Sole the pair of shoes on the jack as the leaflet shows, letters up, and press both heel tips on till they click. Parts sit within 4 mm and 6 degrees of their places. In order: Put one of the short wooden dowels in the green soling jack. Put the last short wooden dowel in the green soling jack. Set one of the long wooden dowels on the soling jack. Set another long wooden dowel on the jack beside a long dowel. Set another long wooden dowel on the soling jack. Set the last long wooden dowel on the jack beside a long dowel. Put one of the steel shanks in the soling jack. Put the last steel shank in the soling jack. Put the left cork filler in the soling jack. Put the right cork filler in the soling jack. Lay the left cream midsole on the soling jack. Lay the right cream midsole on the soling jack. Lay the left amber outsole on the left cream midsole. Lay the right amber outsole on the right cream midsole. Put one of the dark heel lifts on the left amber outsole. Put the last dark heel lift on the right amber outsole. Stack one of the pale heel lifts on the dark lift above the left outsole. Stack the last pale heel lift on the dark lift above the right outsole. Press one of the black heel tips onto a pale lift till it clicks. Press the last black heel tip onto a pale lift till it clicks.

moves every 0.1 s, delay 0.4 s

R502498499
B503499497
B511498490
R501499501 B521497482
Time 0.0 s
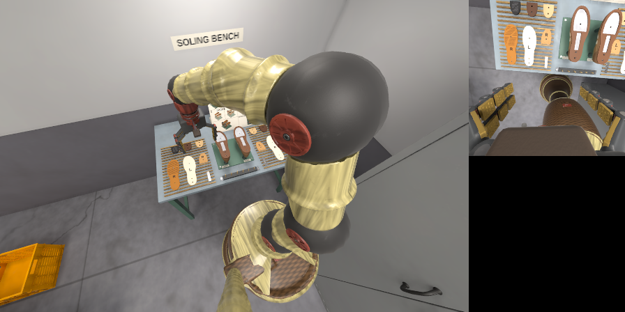C558 R463640355500600501591500542132e526528282

B528495474
B532494471
R502499501 B532494471
B527495476
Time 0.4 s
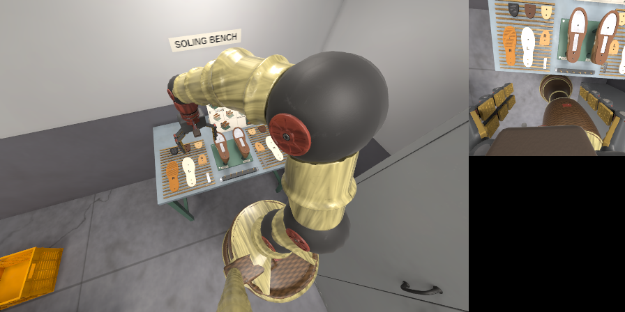C558 R463640356500600501591500542132e525528283

B518497483
hold
hold
hold
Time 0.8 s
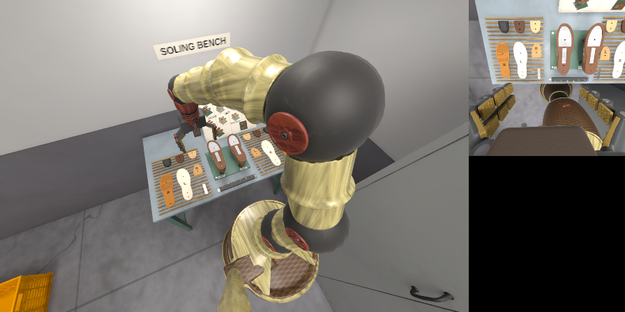C558 R463641355500600500591500542132e526528280

hold
hold
hold
hold
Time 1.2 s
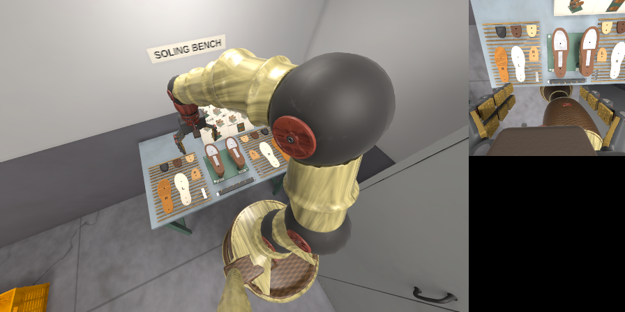C558 R463640354500600501591500542132e526528281

hold
hold
hold
R502500500500500500460
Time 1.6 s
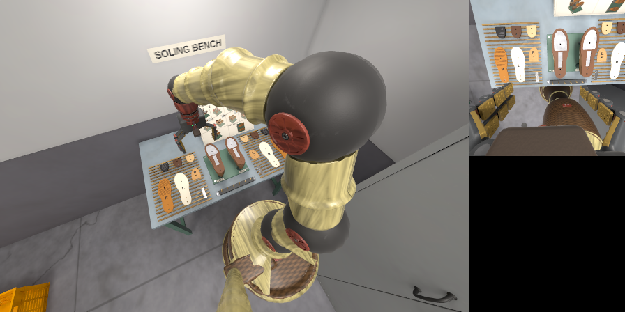C558 R463640355500600500591500542132e526528282

R506505500500500500460
R511511499500500500460
R517519498
R523527498
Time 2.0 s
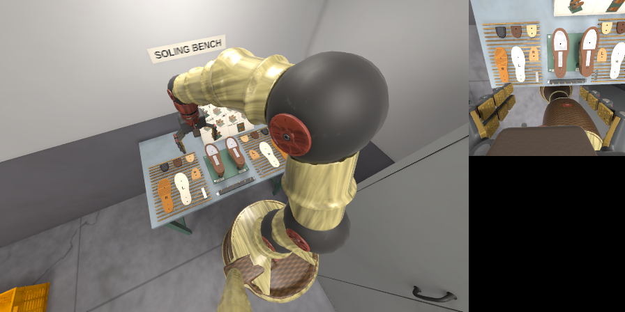C558 R463640355500600501591500542132e526528283

R528535497500500500460
R531539497500500500460
R532541497501500500460
R532541498501500500460
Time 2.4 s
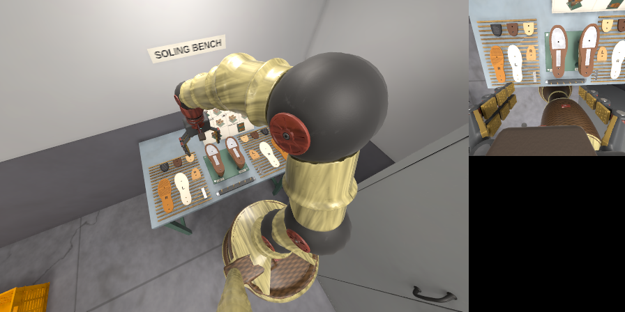C558 R468647355500600500591500542125e526528283

R532540498501500500460
R532540498501500500460
R533541497501500500460
R533541497500500500460
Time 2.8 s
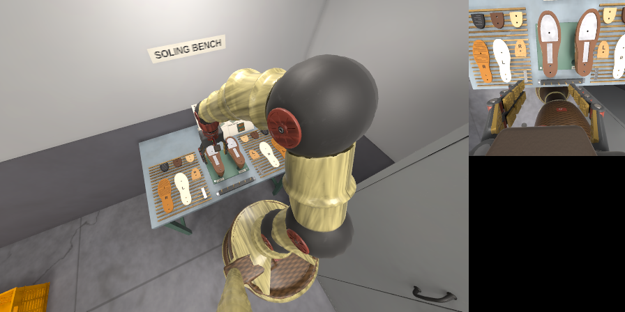C558 R480664354500600500591500542092e526530285

R532541497500501500460
R532541498501500500460
R532541497501500499460
R532541497501500499460
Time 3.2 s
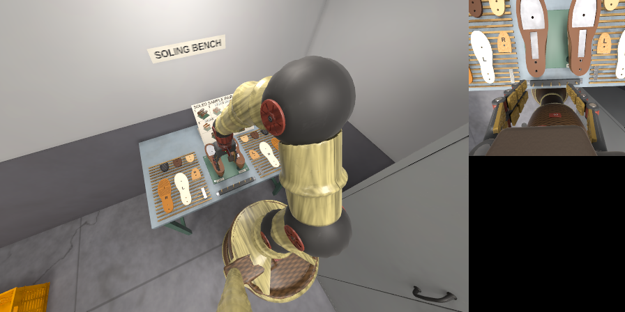C558 R493682354499600501591500542082e525533292

R531541497501500500467
R530541498
R525538499
R518534499
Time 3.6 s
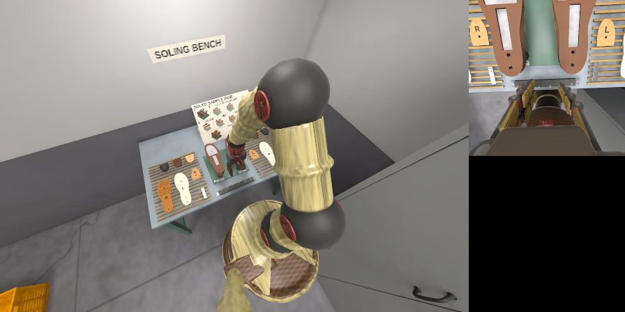C558 R505700353500600500591500541047e525539302

R510525499
R505517499
hold
R501502499
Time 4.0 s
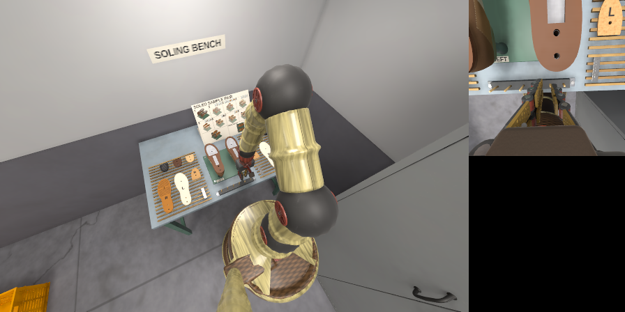C558 R516717352499600500591501541018e526548316

hold
R500499499
hold
hold
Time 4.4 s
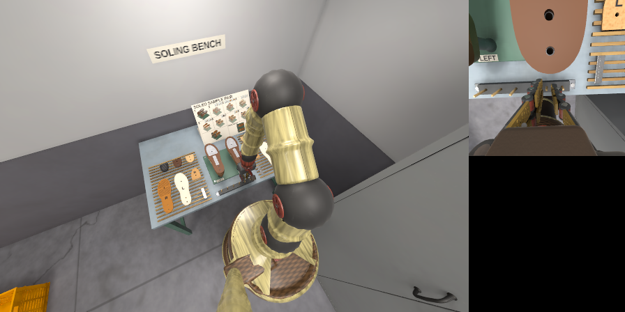C558 R518723352499600501591500541018e526554322

hold
hold
R501498499
R502497499
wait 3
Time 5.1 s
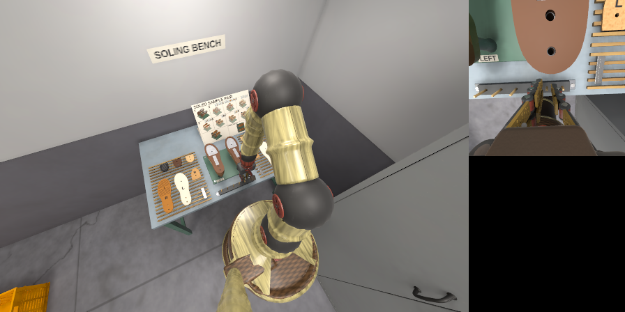C558 R518724352499600501591500541018e525554323

R500504498
R500509497
R501512497
R501509498
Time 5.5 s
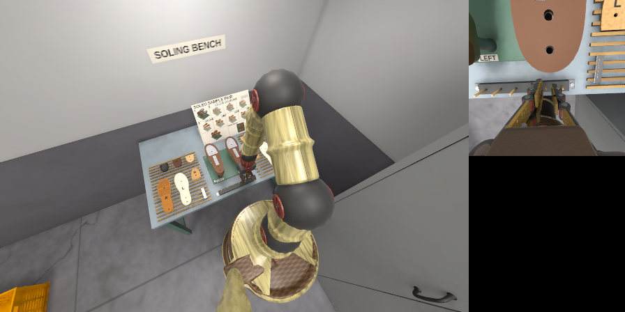C558 R518723352499600501591500541018e526554322

R501505499
hold
hold
hold
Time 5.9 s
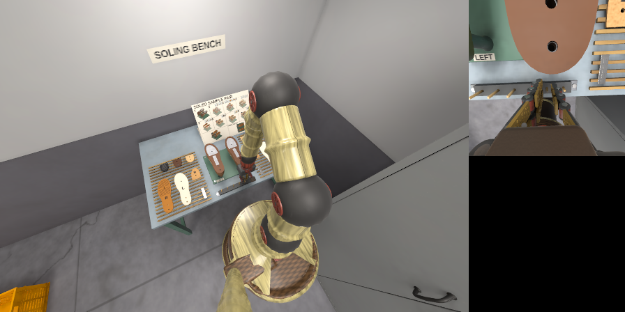C558 R518727351500600501591500541018e525556325

R501499499500500499482
hold
R500498499500500500500
hold
hold
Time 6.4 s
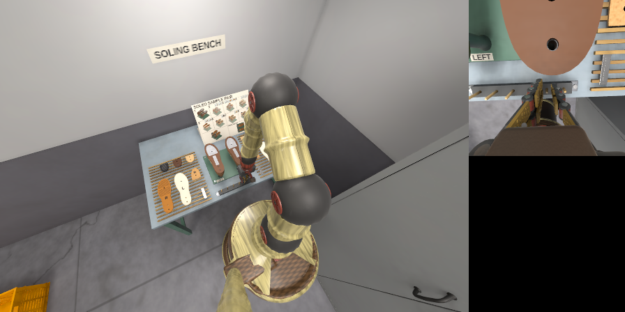C558 R518728351499600501591500541018e525558326

hold
hold
hold
hold
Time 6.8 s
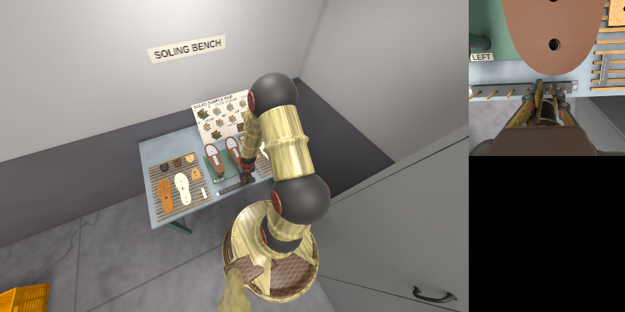C558 R518728351500600501591500541016e524558326

hold
R501495499
R501489500
R500478500
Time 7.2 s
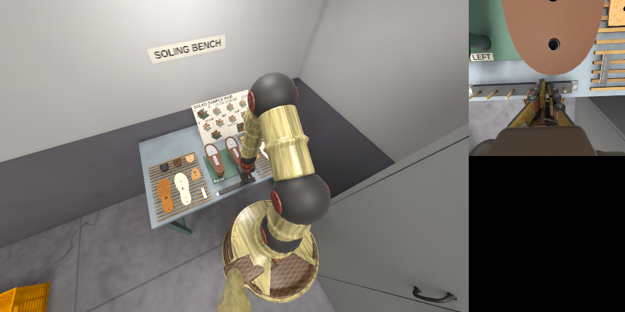C558 R518728351500600501591500541005e524558326

R500468500
R497459501
R494453504
R489451508
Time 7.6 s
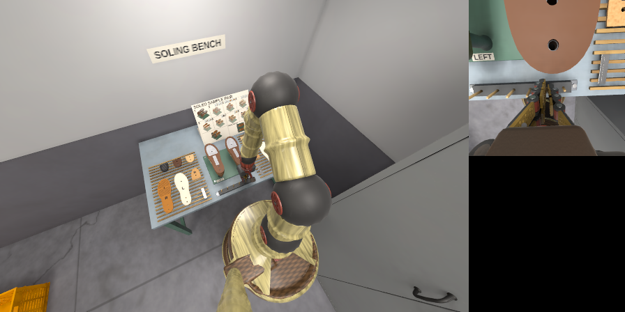C558 R518726351500600501591500541004e525556324

R484452512
R478457517
R471464522
R465473526
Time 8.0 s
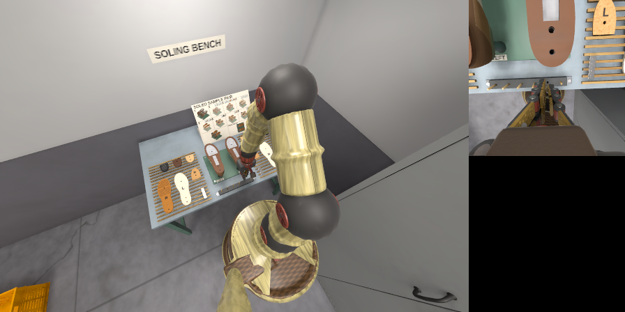C558 R517711352500600502591499541004e527545312

R461481529
R460487530
R460489529
R460490529
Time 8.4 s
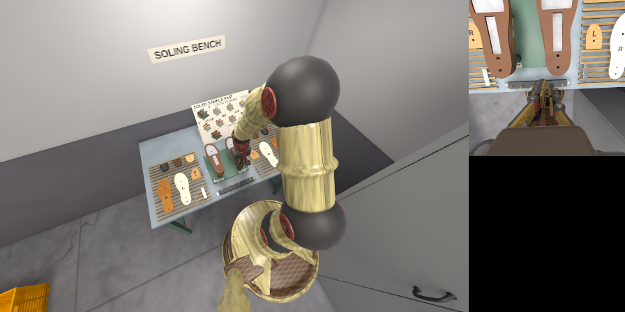C558 R508693359500600501591499541004e527538302

R460490529
R460493529
R460497530
R464506527
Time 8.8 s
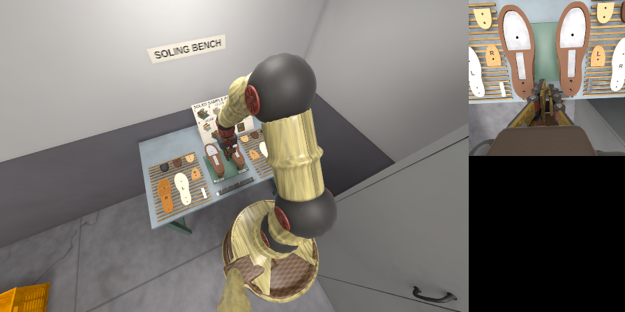C558 R491687371501600500591499541004e520540307

R473516521
R484520512
R494517504
R500510500
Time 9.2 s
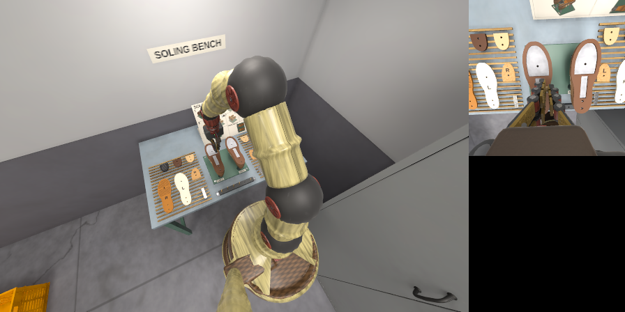C558 R474685383501600500591499541004e512545315

R502504499
R502500499
hold
hold
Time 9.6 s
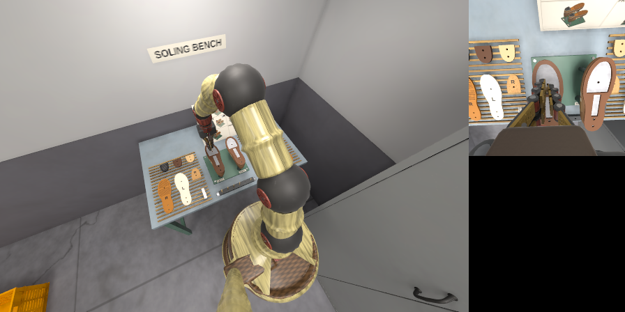C558 R466692389500600500591499541004e506551322

R502502501
R503505502
R503506501
R502505500
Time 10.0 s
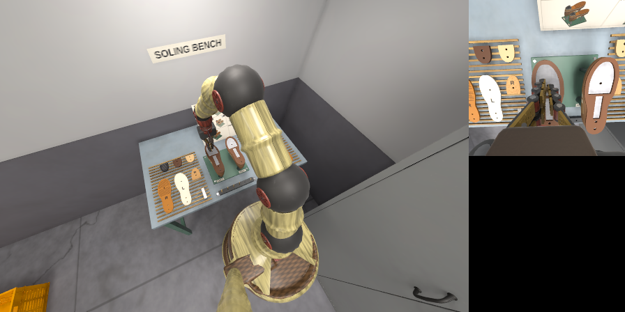C558 R466693389500600501591500541004e505552323

hold
hold
hold
hold
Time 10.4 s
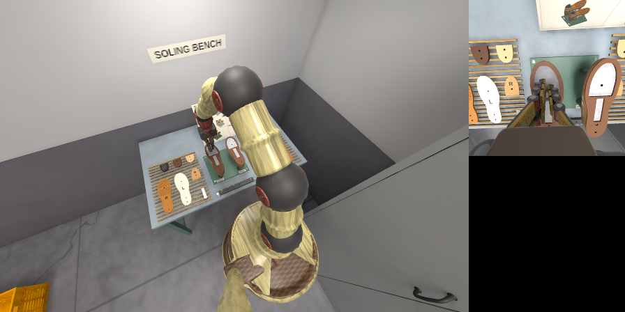C558 R466696390500600501591500541004e505553324

hold
hold
R502498500
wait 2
R502502500
R502505500
R502507500
R501505500
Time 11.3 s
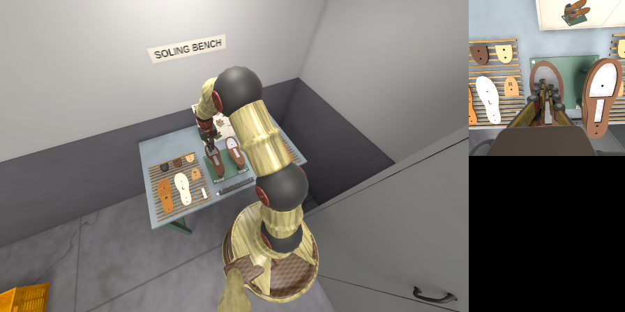C558 R466696390500600501591500541004e505554324

R501503500
hold
hold
R502500500501500500512
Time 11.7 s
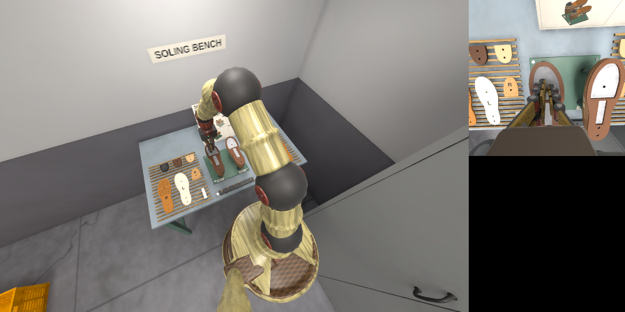C558 R466698390500600501591500541004e504555326

hold
hold
R502500500500500500500
hold
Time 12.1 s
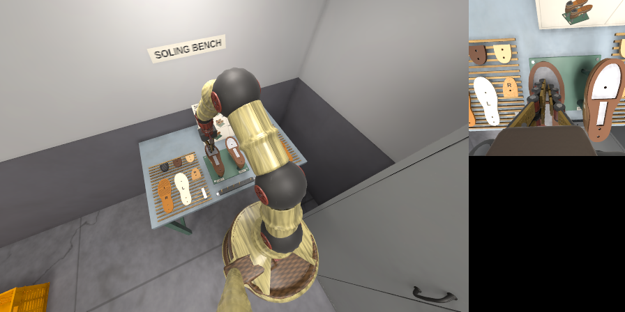C558 R466699390500600501591500541004e504555326

hold
hold
hold
R501494499
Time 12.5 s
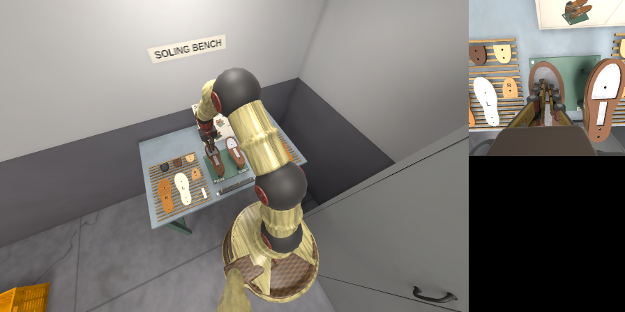C558 R466699391500600501591500541008e504555326

R501487499
R503475498
R508464496
R518461490
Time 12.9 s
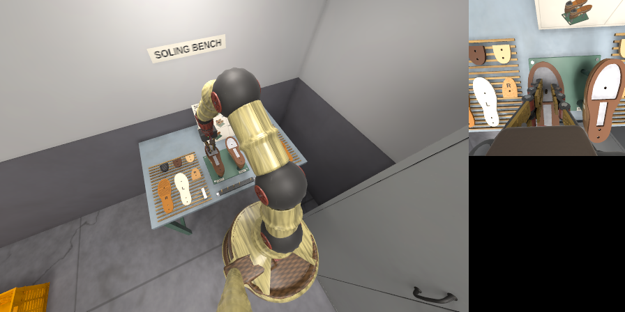C558 R466699390500600501591500541018e504555326

R531466483
R542479477
R547492474
R549503472
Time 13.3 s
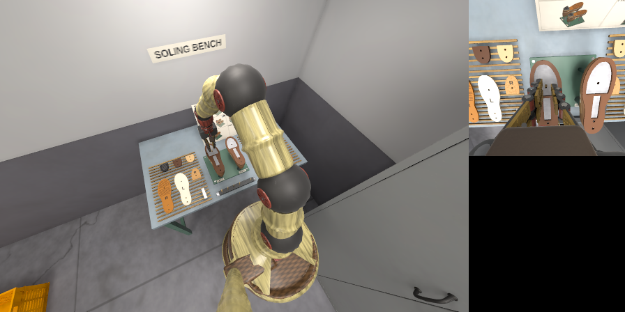C558 R468691389500600501591499541018e507550321

R550508472
R550509472
R550509472
R549511472
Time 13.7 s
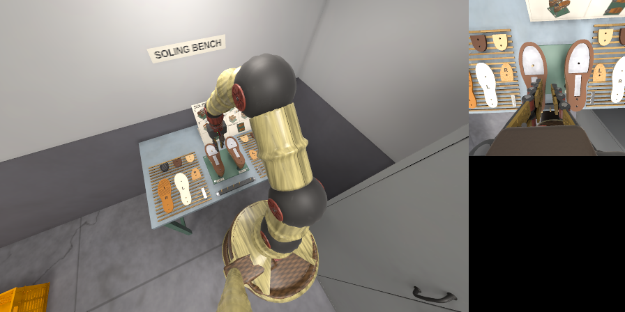C558 R482682381499600502591500541018e517541311

R548515473
R544522475
R538532479
R530542483
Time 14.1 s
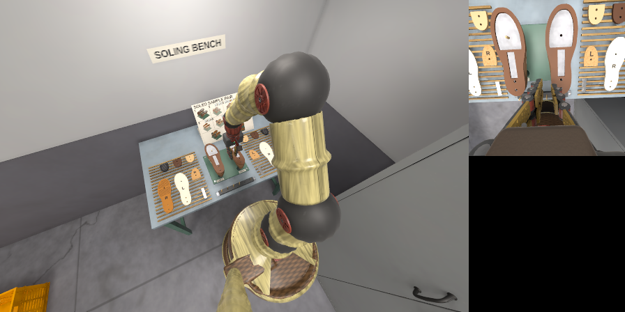C558 R503686370499600501591500541018e526538304

R522549487
R515550491
R509546494
R505537496
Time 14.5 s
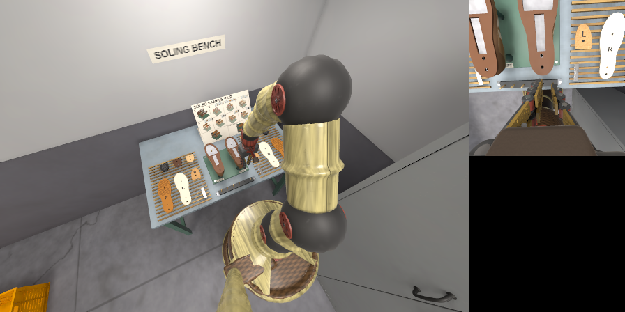C558 R520695360499600501591500541018e532539304

R502526498
R501514499
R500505499
hold
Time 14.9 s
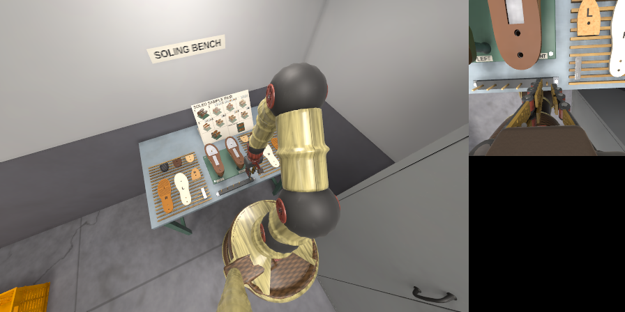C558 R527716356500600500591500541018e532549318

hold
hold
hold
hold
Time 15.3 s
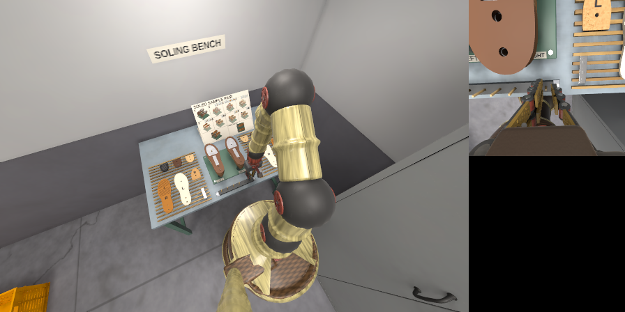C558 R528724356500600501591499541018e532555324

R500499499
R499499499
hold
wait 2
R501503498
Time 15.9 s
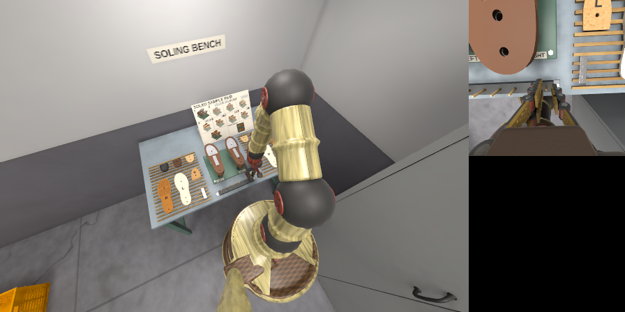C558 R527724356500600501591499541018e531555324

R501508497
R501510497
R501508499
hold
R500500499
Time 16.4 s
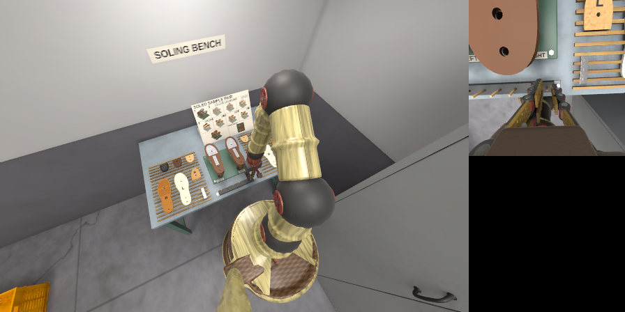C558 R527725356500600501591499541018e531555325

hold
hold
R501498500500500500482
hold
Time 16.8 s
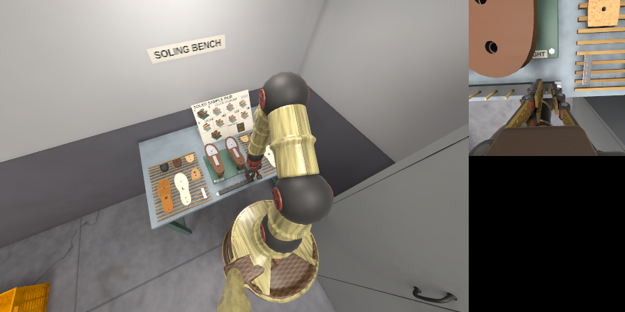C558 R528728355500600501591499541018e531558327

R500499500
R500499499
hold
hold
hold
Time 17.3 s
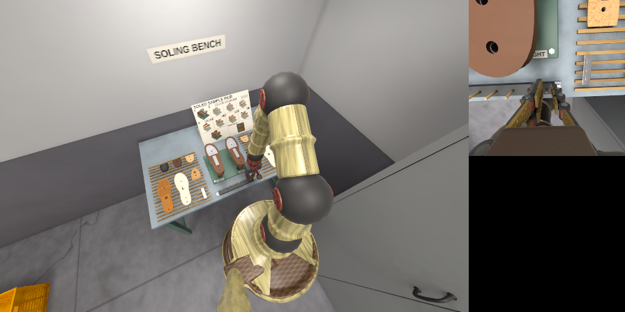C558 R528728355500600501591499541018e531558328

hold
hold
hold
R500497499
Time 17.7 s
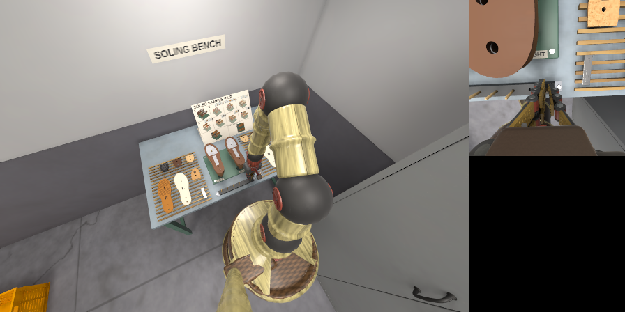C558 R527728355500600501591499541005e531558328

R500491499
R500482500
R500470500
R500459500
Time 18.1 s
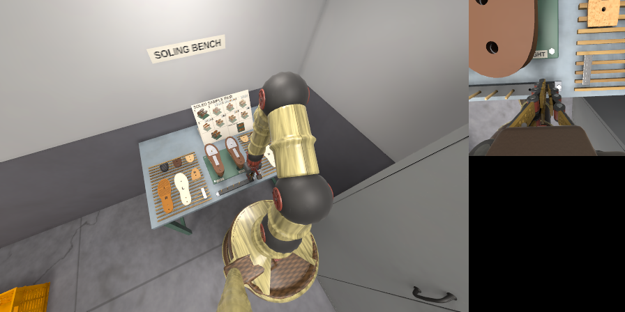C558 R527728355500600501591499541004e531558328

R498450503
R496447507
R492447513
R488449519
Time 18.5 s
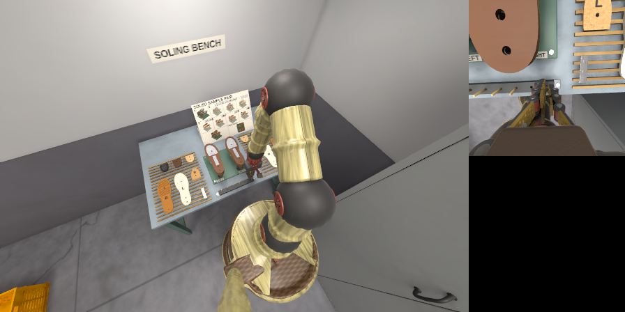C558 R527721355500600501591499541004e531553322

R483455527
R479464534
R474476541
R472485545500500501500
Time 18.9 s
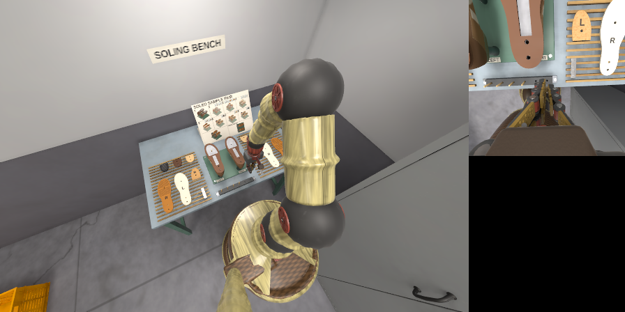C558 R525700359500600502591499541004e533541307

R471491547
R471494546
R470498545
R472503544
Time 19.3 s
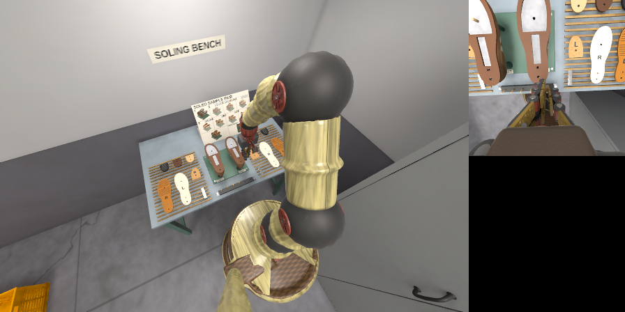C558 R517685372501600501591499541004e531537305

R476512537
R483521527
R491522514
R497517505
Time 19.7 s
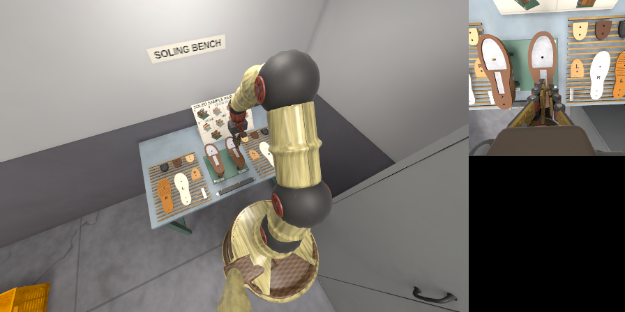C558 R505683391500600500591499541004e525543316

R501508499
hold
hold
hold
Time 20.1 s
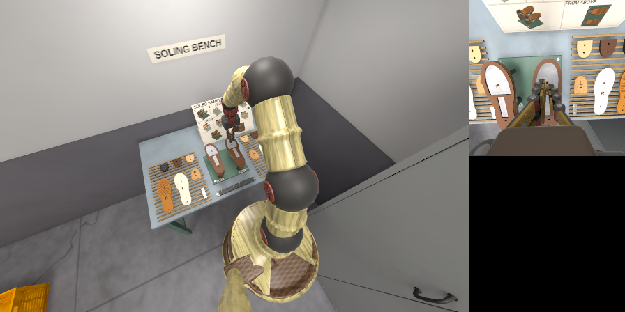C558 R497691403500600500591500541004e520551327

hold
R501503501
R501506501
R501508501
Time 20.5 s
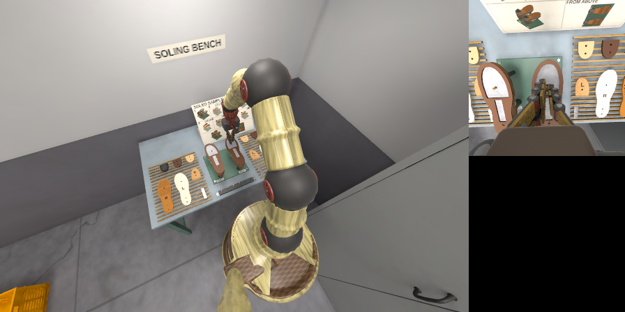C558 R497693403500600501591500541004e520552329

R501506500
hold
hold
hold
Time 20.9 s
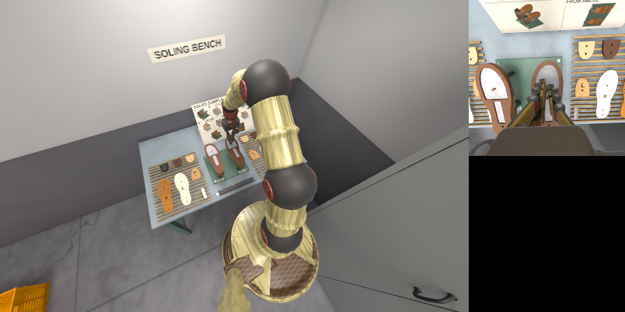C558 R497695404500600501591500541004e519553330

hold
R501502499
R501505499
R501507499
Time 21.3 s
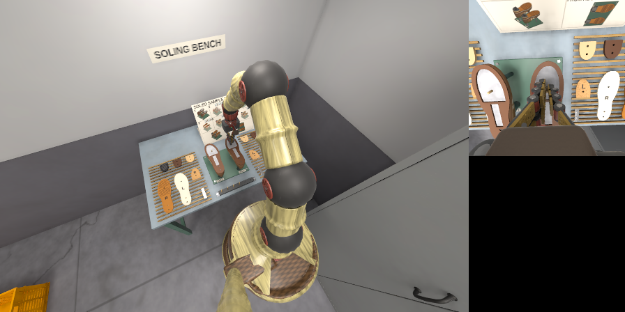C558 R497697404500600501591500541004e519554331

R501505500
hold
hold
R501501499500500500512
hold
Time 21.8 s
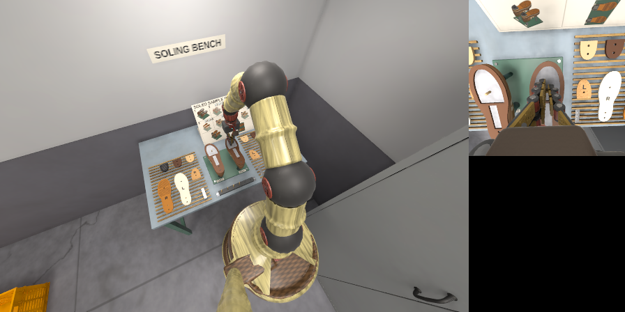C558 R497699404500600501591500541004e519555332

hold
hold
hold
hold
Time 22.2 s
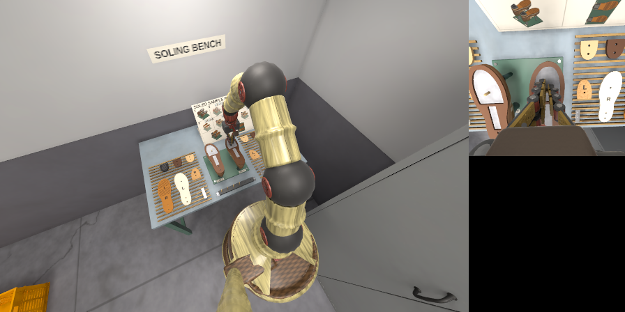C558 R497699404500600501591500541004e519556333

R500494499
R500487500
R500476498
R500466493
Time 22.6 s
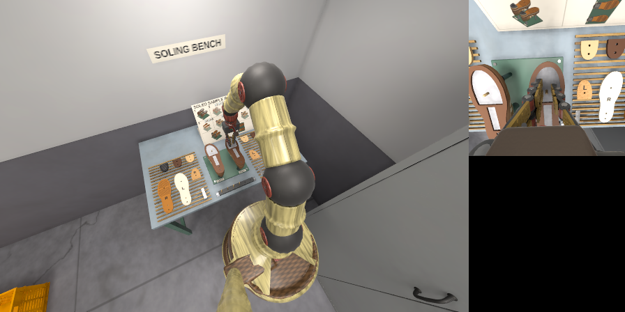C558 R497700404500600501591500541018e519556332

R498463483
R495467469
R492478458
R490492451
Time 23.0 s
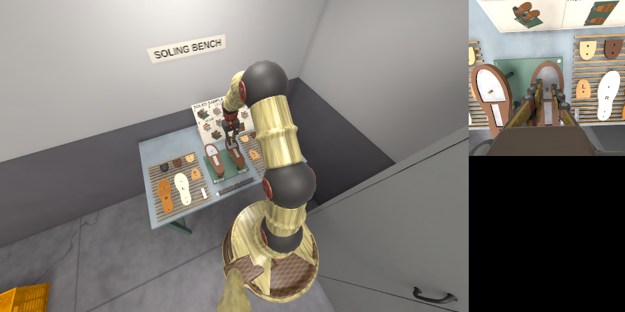C558 R497695403500600501591500541018e519553330

R490503448
R490509448
R491510448
R491511448
